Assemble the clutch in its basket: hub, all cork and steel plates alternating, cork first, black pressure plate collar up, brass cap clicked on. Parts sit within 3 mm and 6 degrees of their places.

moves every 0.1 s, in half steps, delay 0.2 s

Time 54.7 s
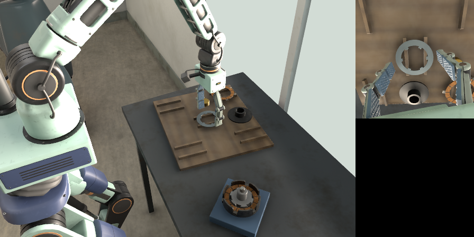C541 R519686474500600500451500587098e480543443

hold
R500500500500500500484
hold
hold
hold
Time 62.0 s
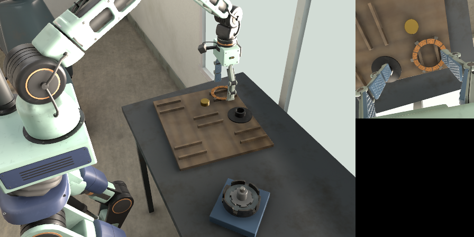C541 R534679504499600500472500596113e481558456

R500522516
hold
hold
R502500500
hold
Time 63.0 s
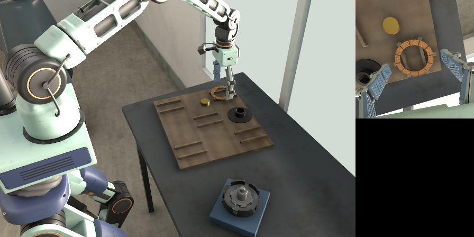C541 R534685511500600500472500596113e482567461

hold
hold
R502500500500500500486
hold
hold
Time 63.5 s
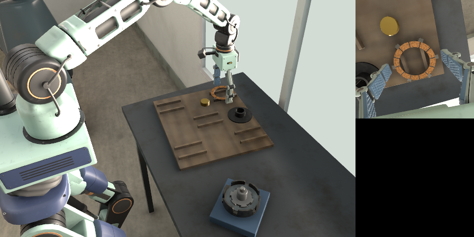C541 R534689511500600500472500596113e482569461

hold
hold
hold
R500488500
R500474498
R500460480
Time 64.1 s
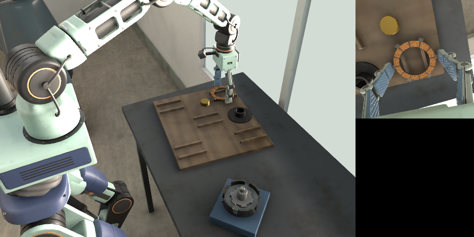C541 R534689511500600500472500596101e482569461

R499454458
R500456432
R499466411
R500478401498496500500
R500486397498494500500
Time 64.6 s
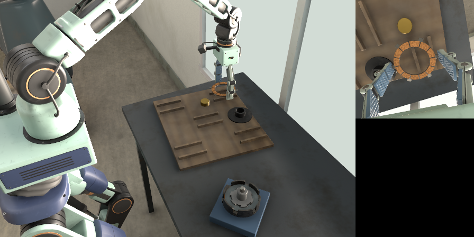C541 R534679503500600501472500596101e481557455

R498488398498494502500
R499488395500492502500
R500488397500490500500
R500490399498490500500
R500490397498490500500
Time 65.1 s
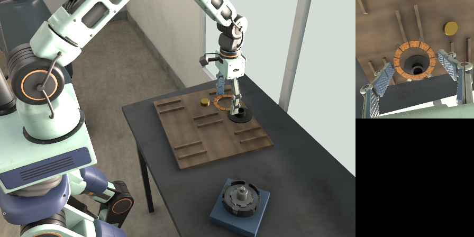C541 R534675475500600501467499595101e482543440

R500490397498488502500
R500488397500488502500
R500488397500488500500
R500490397498490500500
R500490397498490500500e496484434
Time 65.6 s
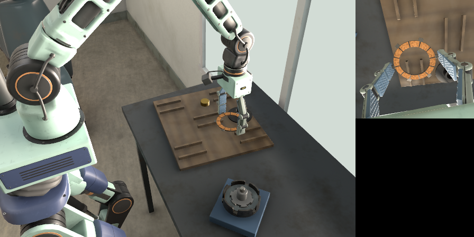C541 R534672447500600500457500591101e482535423

R500490397500490500500
R500488397500490500500
R500488397498492502500
R500490397498492502500
R500492397
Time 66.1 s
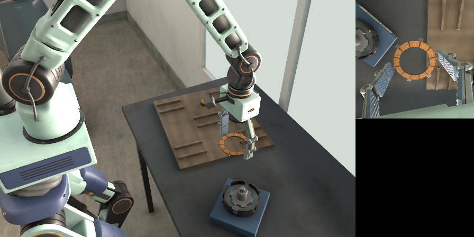C541 R534669418500600500449500586101e480531405

R500496399500496500500
R501506409
R500516419
R500528446
R500536470
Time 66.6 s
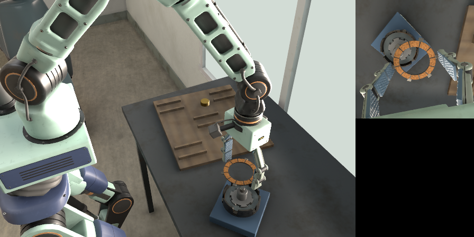C541 R534668391500600500444499583101e478530390

R501534488
R500524498
R498512502
hold
hold
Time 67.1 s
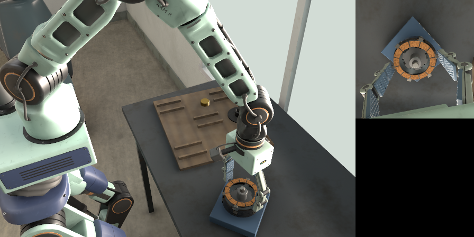C541 R534676383500600500444500583101e481536385

hold
R502502500
R502506502
R502510502
R500510500
R500510500
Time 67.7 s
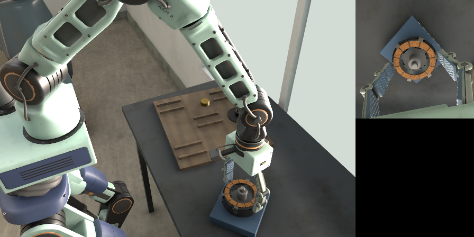C541 R534677383500600500444500583101e482536385

R500510500
R500512500
R500512498
R500510500
R500508500
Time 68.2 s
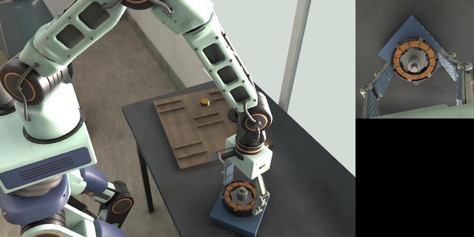C541 R534680383500600500444500583101e484538385

hold
R500504500500500500497
hold
R500500500
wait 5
R500500500500500500511
hold
hold
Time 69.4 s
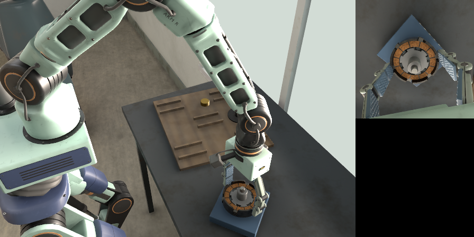C541 R534681383500600500444500583101e484539385

hold
hold
R500490500
R500474500
R501454508
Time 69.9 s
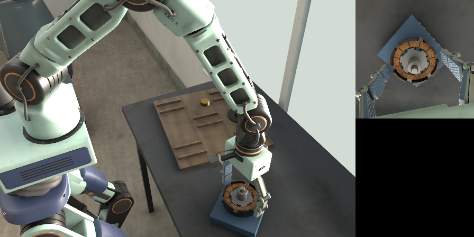C541 R534681383500600500444500583112e484539385

R502440520
R508450551
R512470583
R514490603
R515500605500500500460
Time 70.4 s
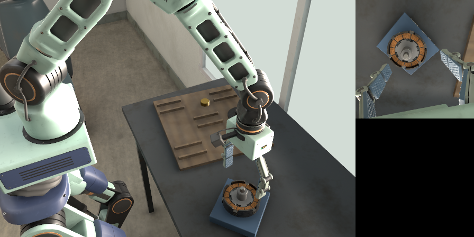C541 R535669391500600500444500583112e479532389

R513506605500500500460
R513508607500498500460
R513510607500500500460
R515508605502500500465
R515508605
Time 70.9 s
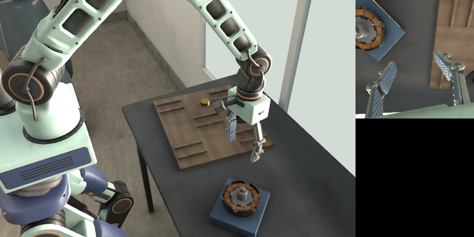C541 R539669420500600499444500583080e482533405

R514508603
R515510605500500498500
R515510607
R515510605
R514510601
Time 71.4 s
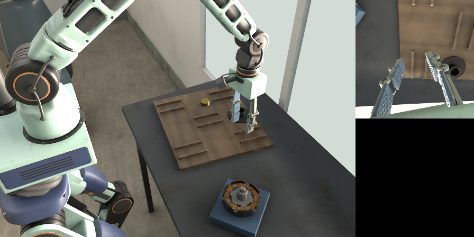C541 R543672449500600499444500583052e486540421

R513512595
R511516587
R508522569
R506526552
R506524530
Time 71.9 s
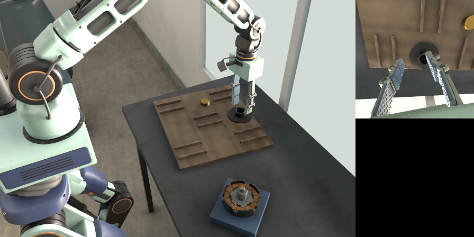C541 R546675475500600499444500583052e488550436

R504520514
R500512504
hold
R500500500
hold
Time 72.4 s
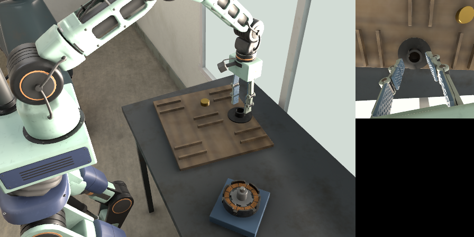C541 R547681481500600500444500583052e490557441

R500502500
R500508500
R500516498
R500524498
R498530498
R500524500
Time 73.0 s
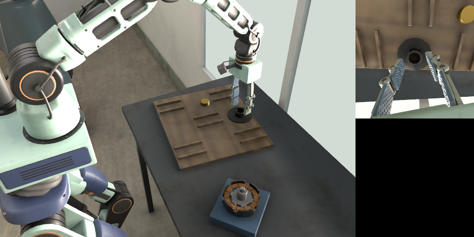C541 R547683481500600500444500583052e490558441

R500516500
R500508500
hold
hold
R500500500500500500479
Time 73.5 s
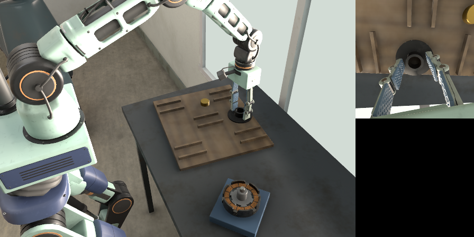C541 R547688481500600500444500583052e491561442

hold
hold
hold
hold
hold
R500500500500500500494
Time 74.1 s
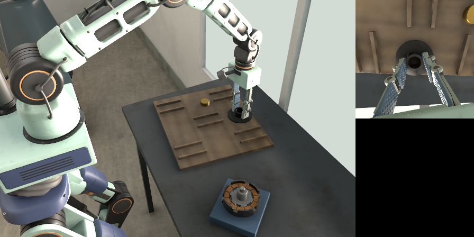C541 R547688481500600500444500583037e491561442

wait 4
R500486500
R500470498
R499450488
R495440472
R493442442
R490454415
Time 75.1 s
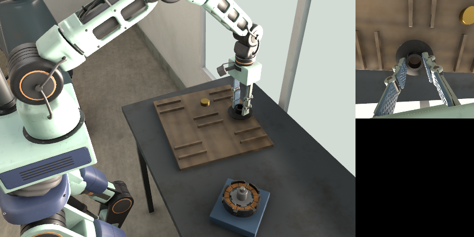C541 R547682480500600500444500583036e490557441

R488468399
R485476395
R485480395
R485482395
R485484393
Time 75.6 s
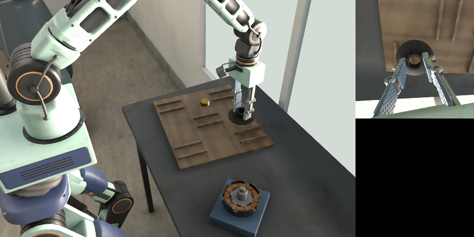C541 R544671457501600500444500583036e486541427

R485484395
R485482395
R487482393
R485482393
R485484393
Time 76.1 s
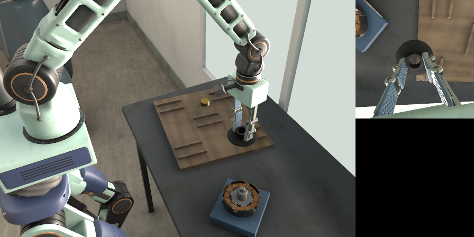C541 R540666428501600500444500583036e481532411

R485484395e481486440
R487486395
R486492403
R487502413
R492516432
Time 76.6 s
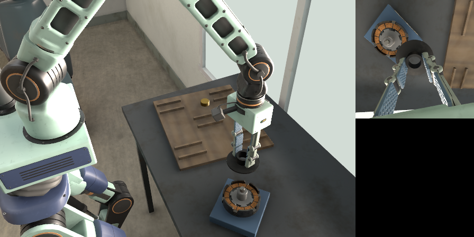C541 R536662399501600500444500583036e476528395

R495526454
R497526476
R499522492500500500500
R500512500
hold
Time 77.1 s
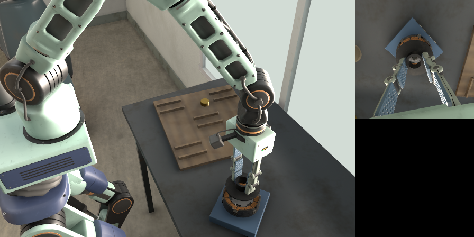C541 R534666383500600500444500583036e476530387

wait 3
R500500500
R500504500
R500508500
R500510502
R500510502
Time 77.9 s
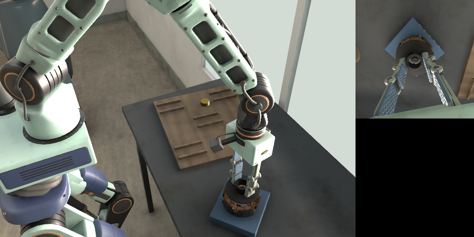C541 R534668383500600500444500583036e477531386

R500510500
R500510498
R500510500
R500510500
R500512500
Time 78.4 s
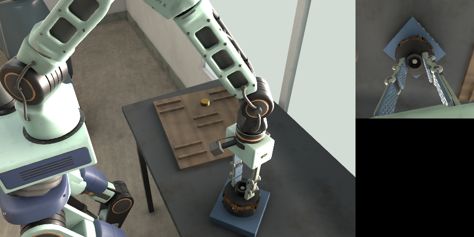C541 R534671383500600500444500583036e479533386

R500512500
R500510500
R500510500
R498510500
R500510500
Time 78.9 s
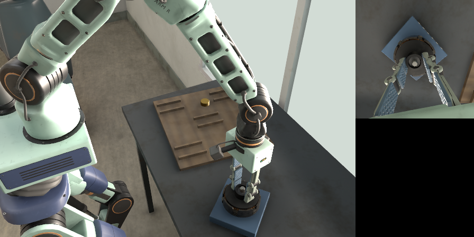C541 R534674383500600500444500583036e480534386

hold
R500500500
hold
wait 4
R500500500500500500514
hold
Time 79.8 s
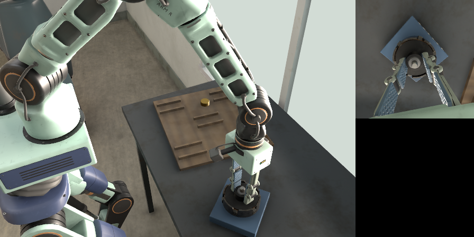C541 R534676383500600500444500583036e481535386

hold
hold
hold
R500490498
R500478498
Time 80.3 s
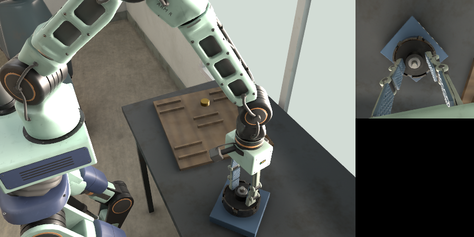C541 R534676383500600500444500583050e481535386

R500458502
R499440508
R494442537
R489462572
R485484596
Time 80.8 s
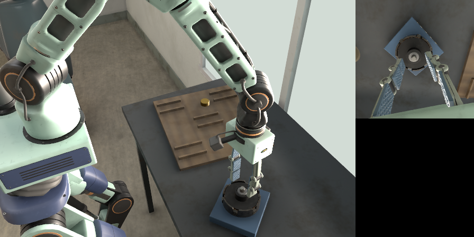C541 R534665384500600500444500583050e477530387

R484500603500500502497
R484510603
R486512604500500500500
R484514605
R482516605
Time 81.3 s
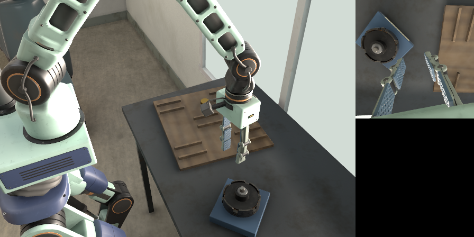C541 R530663411500600500444500583047e474526400

R484514603
R484514605
R484514603
R484514603
R486514602
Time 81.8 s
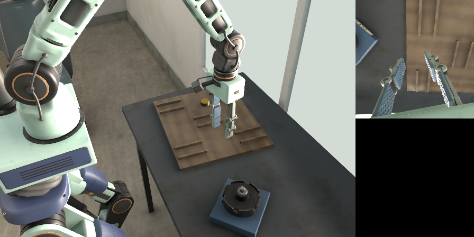C541 R525667439500600500444500583047e476528416

R484514603
R484514603
R484514605
R486516602
R486516602
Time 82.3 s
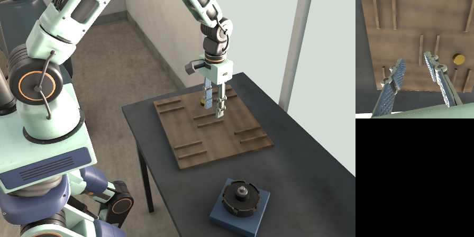C541 R521671468500600500444500583047e476533432

R485518594
R486520586
R490524568
R494528551
R496528531
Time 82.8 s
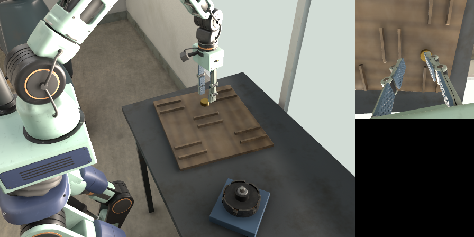C541 R517676493500600500444500583047e475542448

R498522514
R501512506
hold
R500500500
hold
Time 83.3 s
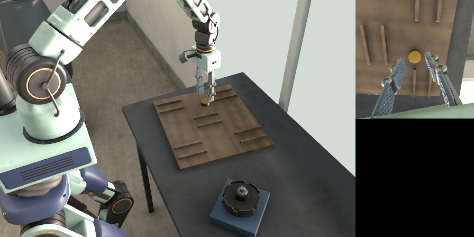C541 R517682499500600500444500583047e476548454

hold
R500506500
R500514500
R500522500
R500528500
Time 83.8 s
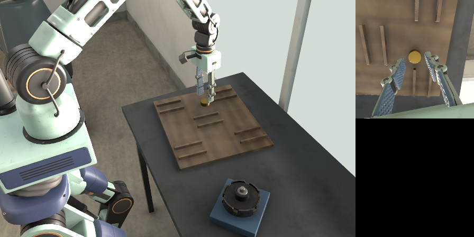C541 R516683499500600500444500583047e476549454

R500528500
R500520500
R500508500
hold
hold
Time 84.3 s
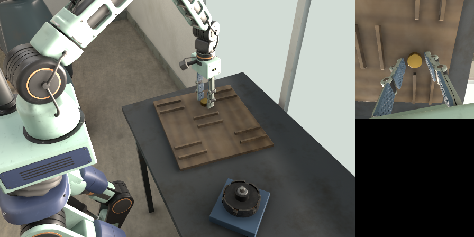C541 R517689499500600500444500583047e478553456

R498500500500500500475
hold
R500500500
hold
hold
hold
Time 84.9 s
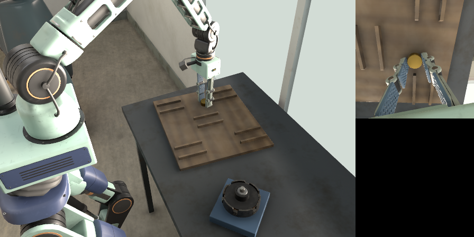C541 R516689499500600500444500583033e478553456

hold
hold
R500488500
R500474498
R501454492
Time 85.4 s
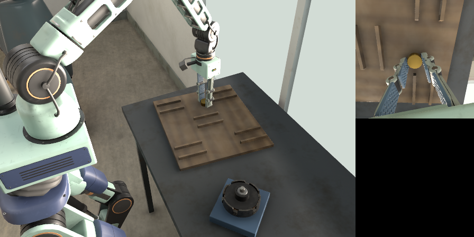C541 R516689499500600500444500583032e478553456

R504440479
R508442449
R512456418
R517468403
R516478399
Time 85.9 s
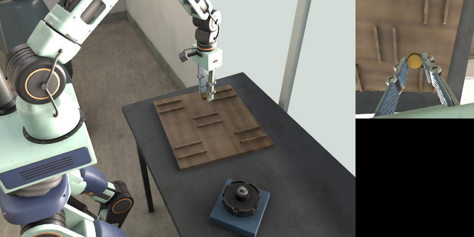C541 R517676491500600500444500583032e475543450

R514484400
R514486400
R516486399
R516486399
R516484399
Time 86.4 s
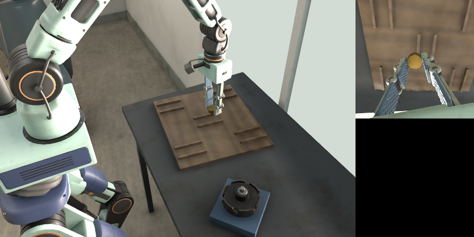C541 R522671464500600501444500583032e476533433

R516486397e500482436
R514486398
R514486400
R516486399
R516486399
